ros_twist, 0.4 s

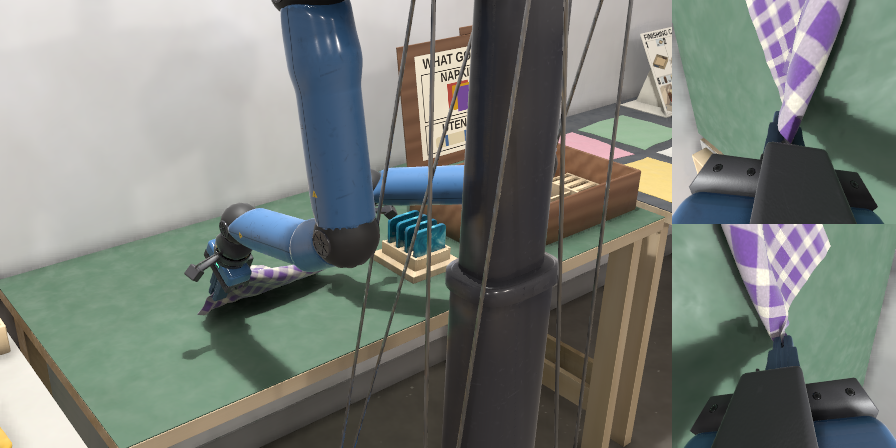R 417 -65 867, 51 -1 -86, 86 0 52, 2. L 418 220 868, 51 0 -86, -86 0 -51, 6. Base. Camera -880 863 1678, 74 -53 -42, -59 -81 -1

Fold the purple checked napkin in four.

right_twist: {linear: {x: -0.109, y: -0.001, z: -0.060}, angular: {x: 0.00, y: -0.23, z: 0.01}}
right_gripper: {position: 0.003}
left_twist: {linear: {x: -0.108, y: 0.000, z: -0.060}, angular: {x: 0.01, y: -0.24, z: 0.00}}
left_gripper: {position: 0.005}
cmd_vel: {linear: {x: 0.000, y: 0.000}, angular: {z: 0.000}}
